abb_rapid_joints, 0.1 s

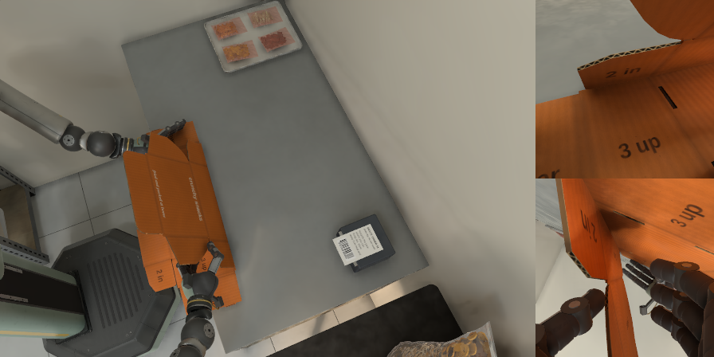R joints 20 62 -55 102 -22 23 -84, 476 -144 835, 30 88 -38, -87 9 -48, 37, tips 0 -25 142, 23 30 147, 0 30 147, -23 30 146. L joints -3 48 -52 106 24 -12 119, 511 172 776, 86 -36 -35, -42 -90 -10, 126, tips 0 102 125, 23 -102 129, 0 -102 129, -23 -103 128. Torso joints 747. Base. Camera 546 -430 1929, 14 35 -93, 92 -39 0
T_ROB_R: MoveAbsJ [20.4,61.6,-54.8,101.6,-22.4,23.0,-83.6], vmax, fine, tool0;
T_ROB_R: g_MoveTo 37.1;
T_ROB_R: Set_thumb [0.0,-25.1,142.3];
T_ROB_R: Set_index [23.0,29.6,146.8];
T_ROB_R: Set_middle [0.0,29.7,146.8];
T_ROB_R: Set_ring [-23.0,29.8,146.4];
T_ROB_L: MoveAbsJ [-2.9,47.7,-51.6,106.5,24.0,-11.9,119.5], vmax, fine, tool0;
T_ROB_L: g_MoveTo 126.1;
T_ROB_L: Set_thumb [0.0,102.3,124.7];
T_ROB_L: Set_index [23.0,-102.3,128.6];
T_ROB_L: Set_middle [0.0,-102.3,128.6];
T_ROB_L: Set_ring [-23.0,-102.6,128.3];
Set_torso [747.5];
Set_base [0.0,0.0,0.0];

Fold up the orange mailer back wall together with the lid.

T_ROB_R: MoveAbsJ [15.6,65.6,-51.1,99.7,-18.7,31.0,-74.8], vmax, fine, tool0;
T_ROB_R: g_MoveTo 44.3;
T_ROB_R: Set_thumb [0.0,-32.7,144.4];
T_ROB_R: Set_index [23.0,29.9,146.7];
T_ROB_R: Set_middle [0.0,29.9,146.7];
T_ROB_R: Set_ring [-23.0,30.0,146.4];
T_ROB_L: MoveAbsJ [-3.0,46.5,-52.2,105.2,25.2,-12.4,116.9], vmax, fine, tool0;
T_ROB_L: Set_thumb [0.0,98.9,127.4];
T_ROB_L: Set_index [23.0,-101.8,128.8];
T_ROB_L: Set_middle [0.0,-101.8,128.8];
T_ROB_L: Set_ring [-23.0,-102.6,128.0];
Set_base [0.1,0.0,0.0];
